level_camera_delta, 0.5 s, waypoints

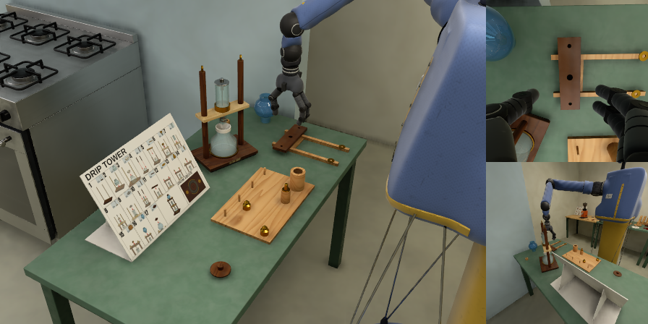R 177 1006 1775, 1 100 0, 82 -1 -58, 93, tips 0 -59 177, 15 57 178, -15 57 178. Base. Camera 1136, 0 57 82, 100 0 0

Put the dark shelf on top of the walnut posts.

R513559506501490501499t500500500i500500500m500500500 B500500500
